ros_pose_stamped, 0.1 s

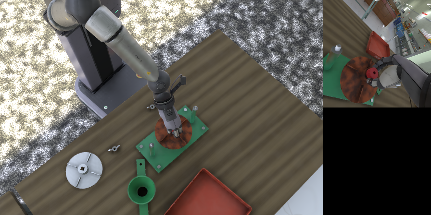R 573 -161 136, -1 0 -100, 91 -42 -1, 29, tips 12 18 105, 20 60 105, 5 60 105, -8 34 53. Base. Camera 766 -439 1139, -25 28 -93, 75 67 0
pose: {position: {x: 0.5734, y: -0.1611, z: 0.1357}, orientation: {x: -0.841, y: -0.541, z: 0.003, w: 0.002}}
gripper: {position: 0.0291}
thumb: {thumb_x: 0.0125, thumb_y: 0.0182, thumb_z: 0.1046}
index: {index_x: 0.0200, index_y: 0.0600, index_z: 0.1053}
middle: {middle_x: 0.0053, middle_y: 0.0598, middle_z: 0.1050}
ring: {ring_x: -0.0082, ring_y: 0.0343, ring_z: 0.0535}
base: {forward: 0.0000, left: 0.0000, turn_left: 0.000}

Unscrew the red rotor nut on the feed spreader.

pose: {position: {x: 0.5745, y: -0.1621, z: 0.1351}, orientation: {x: -0.962, y: -0.272, z: 0.002, w: 0.000}}
thumb: {thumb_x: 0.0119, thumb_y: 0.0185, thumb_z: 0.1042}
index: {index_x: 0.0196, index_y: 0.0598, index_z: 0.1048}
middle: {middle_x: 0.0054, middle_y: 0.0597, middle_z: 0.1051}
ring: {ring_x: -0.0082, ring_y: 0.0338, ring_z: 0.0547}
base: {forward: 0.0002, left: -0.0001, turn_left: 0.000}
